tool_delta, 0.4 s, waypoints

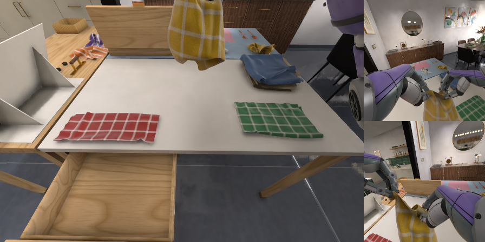R 66 55 412, -67 74 2, -6 -7 100, 1, tips 14 42 122, 21 57 125, 4 57 125, -13 53 121. L -11 -16 402, 48 88 3, -14 10 -99, 0, tips 16 -43 122, 21 -56 126, 4 -54 124, -13 -51 122. Base. Head 0 50. Camera 1251, 0 77 64, 100 0 0

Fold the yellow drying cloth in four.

R498500500500500500503t501493502i500502500m500503500r500507500 L500500500t501487495i499511495m500503498r500499500 B501500500 E501499
